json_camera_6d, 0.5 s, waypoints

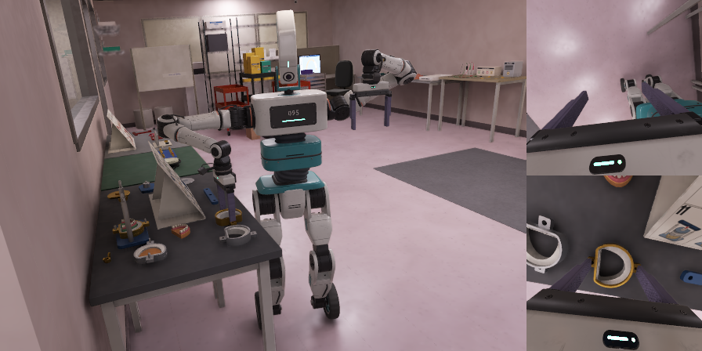R -141 147 1506, 7 94 32, -41 -27 87, 107. L 431 -204 1531, 7 95 32, -99 11 -11, 128. Base. Camera 1498, -7 -95 -32
{"right": {"position": [-0.141, 0.147, 1.506], "rotation": [-0.911, 0.191, -0.364, -0.405, -0.267, 0.874], "gripper": 0.107}, "left": {"position": [0.431, -0.204, 1.531], "rotation": [0.140, 0.306, -0.942, -0.988, 0.113, -0.110], "gripper": 0.128}, "base": [0.000, 0.000, 0.000]}

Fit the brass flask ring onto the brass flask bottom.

{"right": {"position": [-0.141, 0.147, 1.505], "rotation": [-0.911, 0.191, -0.364, -0.405, -0.267, 0.874], "gripper": 0.077}, "left": {"position": [0.431, -0.204, 1.531], "rotation": [0.140, 0.306, -0.942, -0.988, 0.113, -0.110], "gripper": 0.128}, "base": [0.000, 0.000, 0.000]}
